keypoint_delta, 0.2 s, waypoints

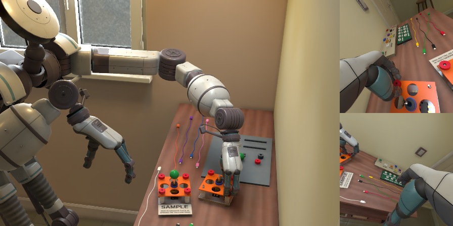R -170 741 1108, 0 100 0, 92 0 -40, 119, tips 21 -14 152, 30 130 154, 6 130 155. L 219 985 1356, 0 100 0, -15 0 99, 19, tips 21 -39 153, 34 -79 155, 9 -78 155. Base. Camera 1059, 0 45 89, 100 -1 0

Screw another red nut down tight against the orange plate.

R500500500 L498501501488500504516499493t501505500i499495500m500495500 B500500500
